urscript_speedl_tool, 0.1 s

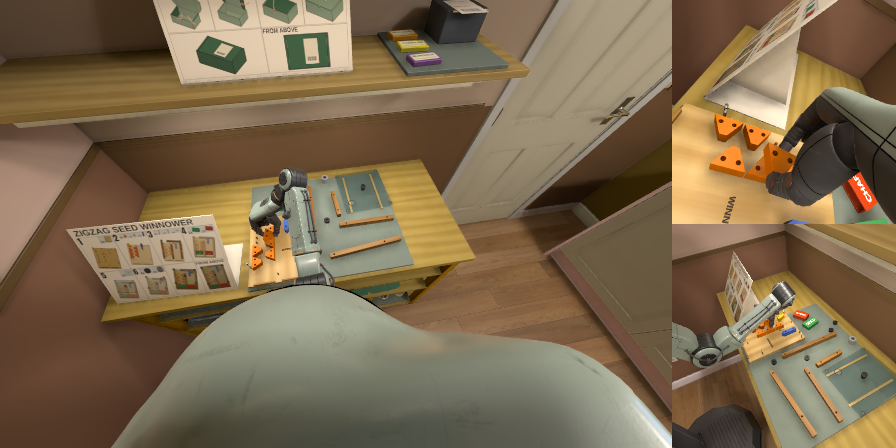R -256 728 438, 0 98 -18, -100 0 3, 16, tips 19 32 149, 21 79 150, 8 55 76, -13 52 68. Base. Head -20 57. Camera 830, 0 84 55, 100 0 0

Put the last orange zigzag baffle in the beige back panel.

speedl(in_tool([-0.025, 0.148, 0.007, 0.06, -0.07, -0.46]), a=5)
rq_move(254)
set_thumb([0.000, 0.000, 0.000])
set_index([0.000, 0.000, 0.000])
set_middle([0.000, 0.000, 0.000])
set_ring([0.000, 0.000, 0.000])
set_base([0.000, 0.000, 0.00])
set_head([0.00, 0.00])
